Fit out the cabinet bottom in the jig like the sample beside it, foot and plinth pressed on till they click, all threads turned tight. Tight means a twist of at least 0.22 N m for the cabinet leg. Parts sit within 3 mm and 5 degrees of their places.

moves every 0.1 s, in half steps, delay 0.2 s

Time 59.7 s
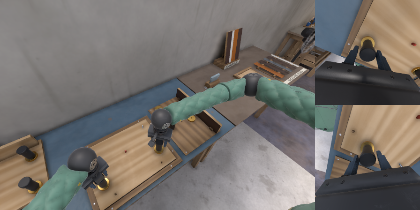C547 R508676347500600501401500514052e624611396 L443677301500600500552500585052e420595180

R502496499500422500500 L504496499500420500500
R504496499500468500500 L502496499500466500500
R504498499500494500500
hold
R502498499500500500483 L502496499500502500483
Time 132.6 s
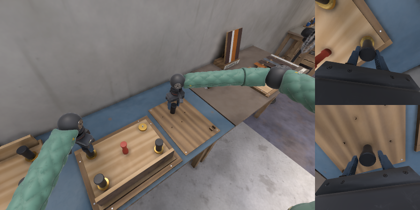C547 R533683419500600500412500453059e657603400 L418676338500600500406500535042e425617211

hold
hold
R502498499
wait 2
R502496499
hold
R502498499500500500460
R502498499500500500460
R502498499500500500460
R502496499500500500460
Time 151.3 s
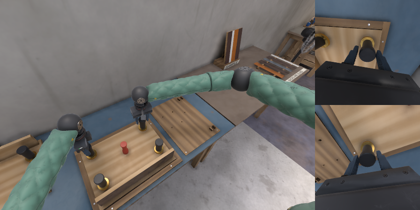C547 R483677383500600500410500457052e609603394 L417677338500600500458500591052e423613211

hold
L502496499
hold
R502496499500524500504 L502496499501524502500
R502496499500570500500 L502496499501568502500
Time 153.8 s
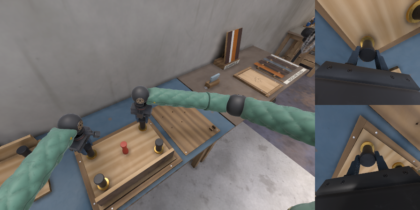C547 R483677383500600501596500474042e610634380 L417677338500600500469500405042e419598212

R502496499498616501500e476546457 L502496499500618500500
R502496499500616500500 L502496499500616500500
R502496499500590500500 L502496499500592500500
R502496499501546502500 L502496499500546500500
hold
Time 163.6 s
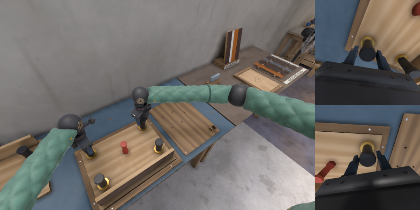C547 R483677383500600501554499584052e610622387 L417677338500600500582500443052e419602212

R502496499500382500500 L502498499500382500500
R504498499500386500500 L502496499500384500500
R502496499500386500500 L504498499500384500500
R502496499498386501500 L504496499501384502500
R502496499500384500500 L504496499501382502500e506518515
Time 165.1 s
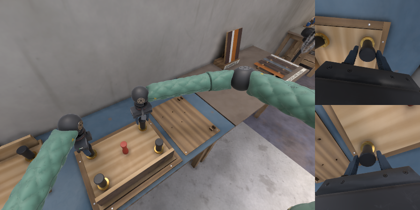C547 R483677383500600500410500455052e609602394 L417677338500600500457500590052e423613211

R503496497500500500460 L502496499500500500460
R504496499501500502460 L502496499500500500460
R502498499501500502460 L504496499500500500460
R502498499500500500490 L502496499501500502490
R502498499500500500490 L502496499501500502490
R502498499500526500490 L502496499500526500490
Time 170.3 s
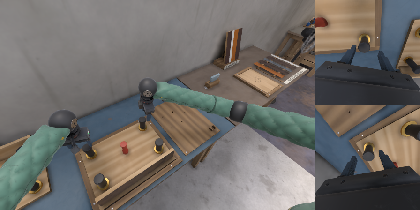C547 R491663385493600506537508408065e617642377 L416662333494600507405496468065e416589204

R546472511515466509500 L493470473516466506500
R548470510515464509500 L495470472516464506500
R548470510515464509500 L496470470518464506500
R546470509517466508500 L496470470518466506500
R546470509517466508500 L494470470519466503500
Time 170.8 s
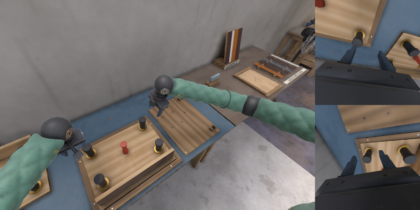C547 R502655387481597514563523426065e634638384 L414655326484597517421497438065e417586191

R546470511519466508500 L493470473519468503500
R544472511518468506500 L493470473519468503500
R539474508516472504500 L496474476517472502500
R533480506513478503500 L499480482515478500500
R521486503509486502500 L501486487508486500500
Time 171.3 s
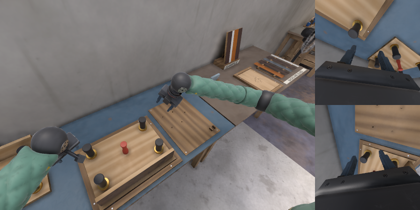C547 R513648390469593521580537453065e651632388 L412648319474593527443508418065e418584178

R511492501 L500490494504494501500
R504496501501498502500
hold
hold
L504496499
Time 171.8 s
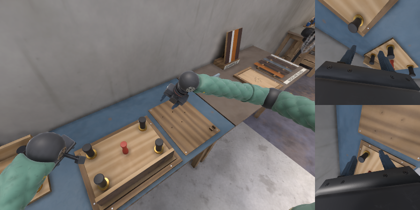C547 R518645391465591524584541466065e658630390 L411645316470591530453514413065e419583173

hold
hold
hold
hold
hold
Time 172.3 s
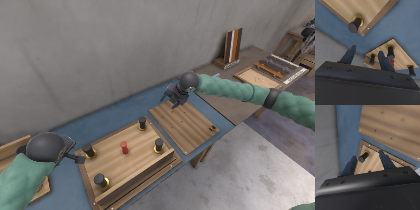C547 R518645391465591524584542466065e658630390 L411645316470591530453514413065e419583173

hold
hold
hold
hold
hold
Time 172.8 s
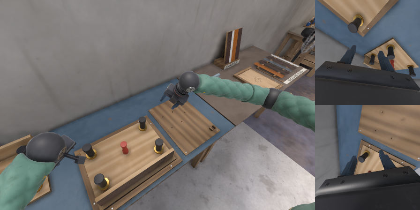C547 R518645391465591524584542466065e658630389 L411645316471591530453514413065e419583173

done
